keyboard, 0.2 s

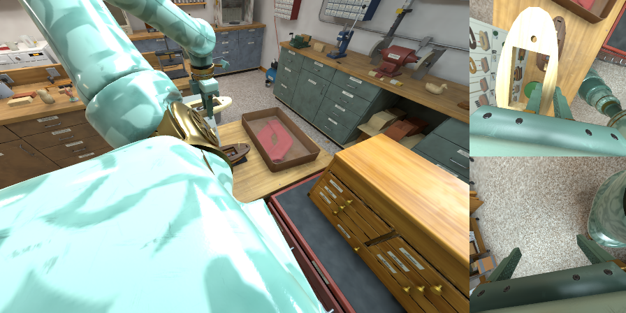R 104 748 -403, -25 89 -37, -25 31 92, 110. L -96 315 499, -1 100 0, 50 0 -87, 22. Base. Head 69 48. Camera 1482, 0 75 66, 100 0 0

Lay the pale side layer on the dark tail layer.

L> x22 B 7 -5 -3.5
